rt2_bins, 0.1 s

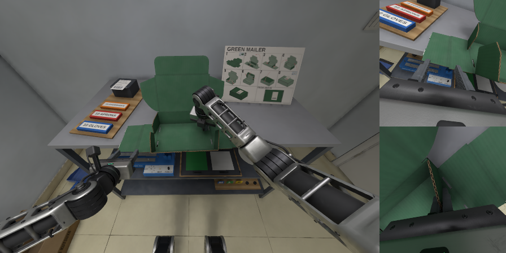R 535 -71 17, 24 -12 -96, -40 -92 1, 3. L 386 242 30, 88 4 -47, 5 -100 1, 60. Base. Head 0 46. Camera 118 1 452, 70 0 -71, 0 -100 0

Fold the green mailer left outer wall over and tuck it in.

0 128 128 128 128 128 128 253 127 129 121 129 109 128 116 128 128 128 128 128
